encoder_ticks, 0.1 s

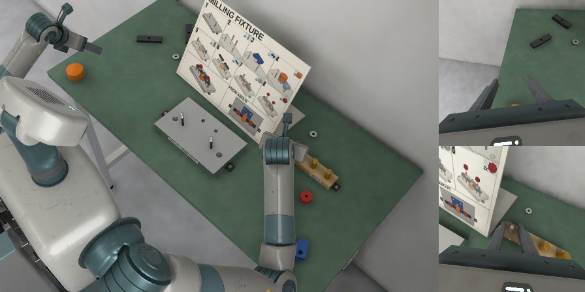R joints 38 20 -38 110 -151 86 20, 691 -66 894, 58 31 -76, 47 -88 0, 34. L joints -19 42 45 128 -136 94 20, 414 638 912, 53 25 -81, 42 -91 0, 77. Torso joints 708. Camera 3 -549 2124, 35 41 -84, 78 -63 2
2485,2270,1620,3303,336,3031,2277,34,1836,2531,2560,3504,502,3115,2274,77,708

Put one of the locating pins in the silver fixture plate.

2485,2271,1620,3304,336,3033,2277,0,1836,2532,2559,3504,502,3116,2274,77,708
